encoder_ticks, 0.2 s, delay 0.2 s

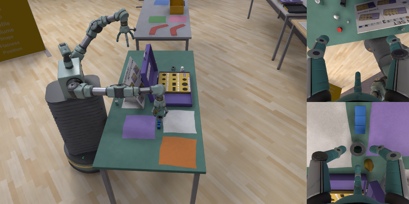R joints 99 31 -117 27 -100 105 10, 642 -445 73, 0 0 -100, -65 76 0, 66, tips 0 -41 147, 36 21 147, -35 20 147. L joints 138 16 -119 51 -102 142 -115, 525 177 412, 0 0 -100, 0 -100 0, 142, tips 0 82 147, 71 -41 147, -71 -41 147. Torso joints 253. Base. Camera 280 -1727 1354, 18 73 -66, 96 -27 -4
3174,2406,720,2357,913,3242,2158,66,0,-41,147,36,21,147,-35,20,147,3623,2226,691,2625,893,3661,744,142,0,82,147,71,-41,147,-71,-41,147,253,0,0,2048

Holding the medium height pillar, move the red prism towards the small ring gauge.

3187,2401,713,2347,909,3262,2142,66,0,-41,147,36,21,147,-35,20,147,3623,2225,691,2625,893,3661,744,142,0,82,147,71,-41,147,-71,-41,147,253,0,0,2048
